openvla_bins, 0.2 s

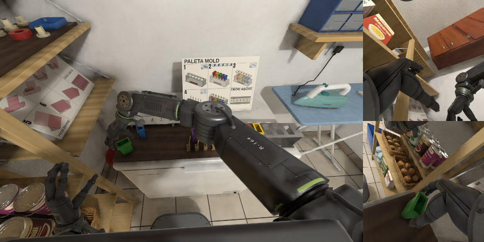R -252 88 560, 0 64 77, -82 44 -36, 70, tips 12 -2 104, 20 81 106, 5 80 105, -8 33 55, -18 33 50. L -280 144 364, 10 -80 59, 30 59 75, 81, tips 13 10 103, 18 -89 104, 3 -90 105, -11 -90 102, -24 -88 86. Base. Head -3 50. Camera 587, 0 -64 -77

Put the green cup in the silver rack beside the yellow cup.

128 128 129 128 128 128 154 128 134 128 128 122 128 128 122 128 128 128 128 128 128 128 128 128 128 128 128 128 255 128 128 128 128 128 128 128 128 128 128 128 128 128 128 128 128 128 128 128 128
